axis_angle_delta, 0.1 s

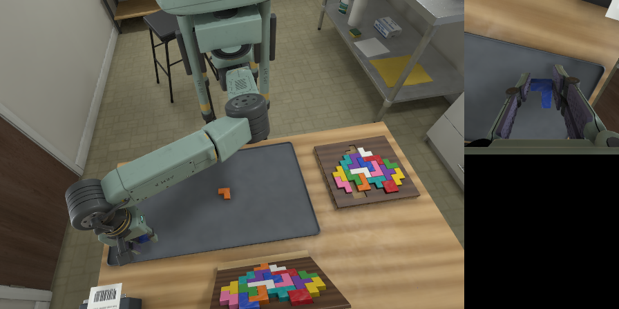R 738 -321 74, 1 0 -100, 20 -98 0, 34. Base. Camera 942 -56 704, -56 0 -83, 14 98 -10

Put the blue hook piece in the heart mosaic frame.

position: -0.2 7.1 0.6; rotation: 0.07 0.44 -0.90 1.7; gripper: 2.6
base: 0.0 0.0 0.0
